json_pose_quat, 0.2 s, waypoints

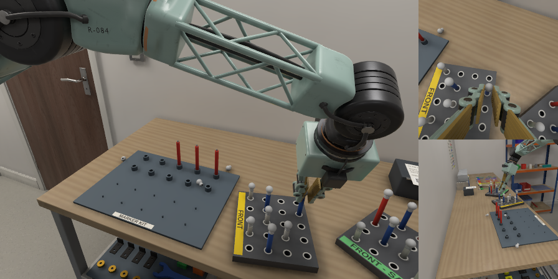R 1041 -305 112, 21 40 -89, 89 -46 0, 17. Base. Camera 639 -702 547, 30 82 -48, 94 -33 1
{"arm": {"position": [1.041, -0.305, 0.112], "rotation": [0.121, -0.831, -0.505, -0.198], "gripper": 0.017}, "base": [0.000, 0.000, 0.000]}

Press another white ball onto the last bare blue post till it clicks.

{"arm": {"position": [1.041, -0.305, 0.105], "rotation": [0.120, -0.832, -0.505, -0.197], "gripper": 0.000}}
